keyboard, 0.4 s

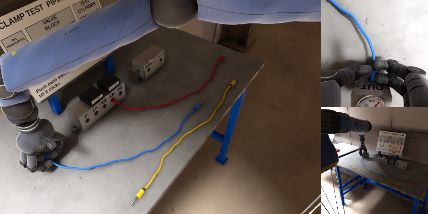R -369 767 488, 0 100 0, -59 0 -81, 3, tips 0 -16 159, 15 8 162, -15 11 161. Base. Camera 807, 0 73 69, 100 1 0

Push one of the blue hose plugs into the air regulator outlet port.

> d3 f1 s3 z20 thumb 0 -28 13 index 0 33 9 middle 0 29 8
